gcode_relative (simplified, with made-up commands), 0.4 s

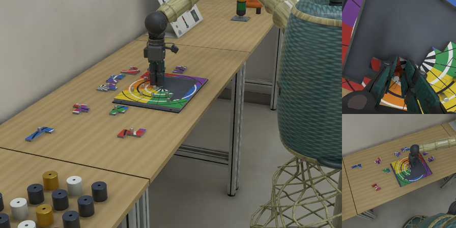R 616 -353 35, 0 1 -100, 16 99 1, 20. Base. Camera 485 1478 747, 4 -90 -43, -100 -4 -1

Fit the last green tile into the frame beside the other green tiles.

G91 G1 X0.2 Y-0.5 Z-0.4 A0.0 B0.0 C0.0 S26.1
